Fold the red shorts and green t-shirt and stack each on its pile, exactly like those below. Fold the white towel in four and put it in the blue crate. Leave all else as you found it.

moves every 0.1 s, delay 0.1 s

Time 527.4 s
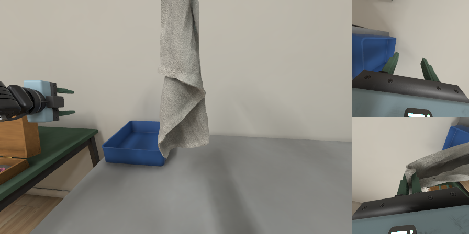C520 R510454337465521592508598481009e581500274 L410529366499526597499403526059e373529248 E500520

B496477492
R503500500500500501500 B495473491
B495470490
R500499499 B494467489
B494466488
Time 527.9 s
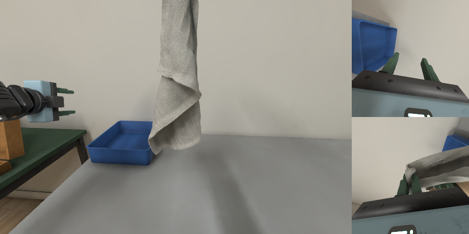C520 R510454337465521591507598481009e580500275 L410529366499526597499403526059e372529248 E500520

B494466488
B494467489
B494469489
B495473490
B496477492
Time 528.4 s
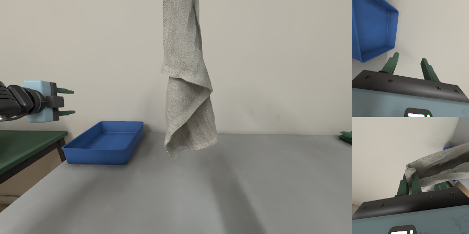C520 R510454337465521591507598481009e579500275 L410529366499526597500403526059e371529248 E500520

B497482494
B498488496
B499494498
hold
hold
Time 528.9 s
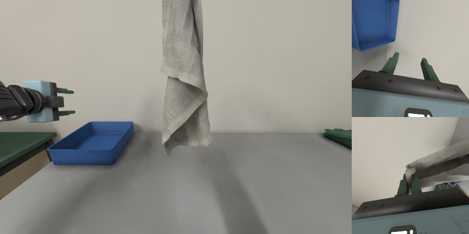C520 R510454337465521591507598481009e579500275 L409528366499526597500403526059e371529248 E500520

hold
hold
hold
hold
E500490
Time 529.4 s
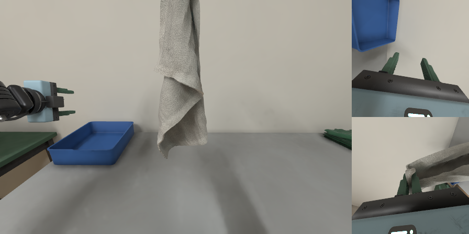C520 R510454337465521591507598481009e579500275 L410528366499526597499403526059e372529248 E500520

E500470
R500500500 E500449
E500443
E500457
hold
